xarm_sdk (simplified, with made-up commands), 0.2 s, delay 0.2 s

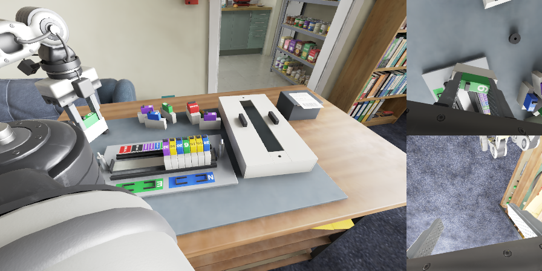R 298 -358 301, 0 0 -100, 0 100 0, 110. L 127 546 141, 0 0 -100, 88 48 0, 42. Base. Head 49 40. Camera 96 64 410, 51 57 -64, 75 -66 0
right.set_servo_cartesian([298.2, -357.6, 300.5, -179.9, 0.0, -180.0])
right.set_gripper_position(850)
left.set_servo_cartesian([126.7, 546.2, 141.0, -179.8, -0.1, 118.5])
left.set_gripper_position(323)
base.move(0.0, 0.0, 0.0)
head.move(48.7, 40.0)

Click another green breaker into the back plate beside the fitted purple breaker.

right.set_servo_cartesian([298.1, -357.8, 300.5, -179.9, 0.0, -180.0])
left.set_servo_cartesian([138.6, 530.3, 146.4, -180.1, 0.2, 100.8])
left.set_gripper_position(223)
base.move(0.1, 0.0, 0.0)
head.move(48.6, 40.0)
